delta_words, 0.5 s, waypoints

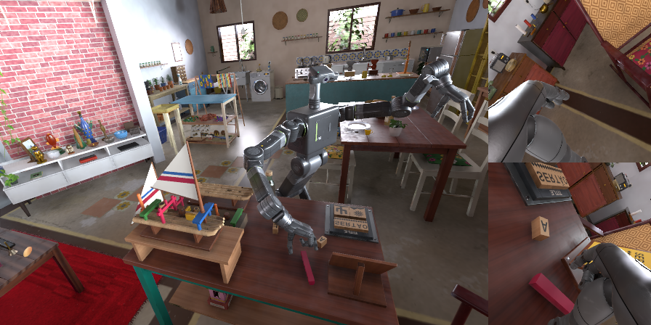R 157 707 629, 6 96 -27, 100 -5 5, 55, tips 15 -1 125, 15 95 126, 6 43 74, -10 40 66, -22 39 60. L 878 367 996, 0 100 0, -57 0 82, 96, tips 15 12 123, 21 -106 124, 4 -106 125, -13 -107 122, -28 -104 102. Base. Camera 1710, -4 45 89, 100 10 0

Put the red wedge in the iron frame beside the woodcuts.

R left 6 down 14 near 24 tipnear 1 cw 3 close 1t500500500i500499500m500500500r500500500l500500500 L right 1 tipaway 0 B500500500
